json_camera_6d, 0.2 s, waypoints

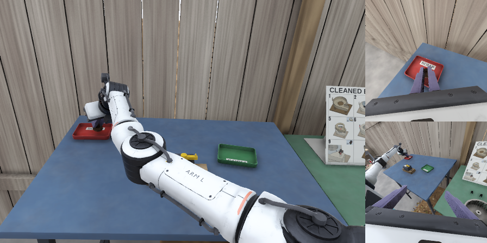R 543 85 493, -66 19 73, 75 8 65, 128. L -312 5 962, -47 33 82, 79 -24 56, 12. Camera 520, 6 -89 -46
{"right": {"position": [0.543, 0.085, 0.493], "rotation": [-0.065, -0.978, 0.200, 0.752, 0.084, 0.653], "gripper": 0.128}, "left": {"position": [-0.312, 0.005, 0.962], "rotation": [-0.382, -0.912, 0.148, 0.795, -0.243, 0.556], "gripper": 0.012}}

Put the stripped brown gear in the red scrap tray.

{"right": {"position": [0.543, 0.085, 0.493], "rotation": [-0.065, -0.978, 0.200, 0.752, 0.084, 0.653], "gripper": 0.128}, "left": {"position": [-0.313, 0.020, 0.970], "rotation": [-0.382, -0.913, 0.142, 0.791, -0.243, 0.562], "gripper": 0.000}}
